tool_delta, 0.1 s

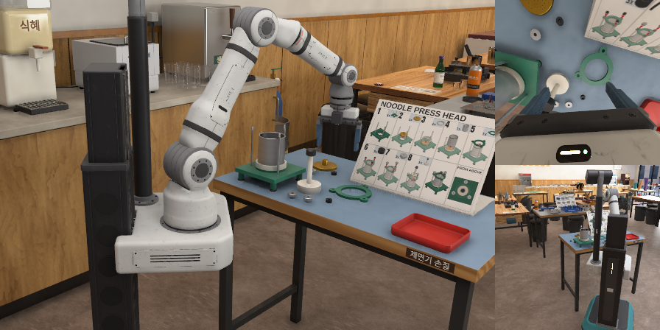R 300 502 1725, 0 100 0, 93 0 -38, 109. Base. Camera 656, 1 32 95, 100 -3 0

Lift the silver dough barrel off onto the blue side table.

R499446478501499509501 B500500500
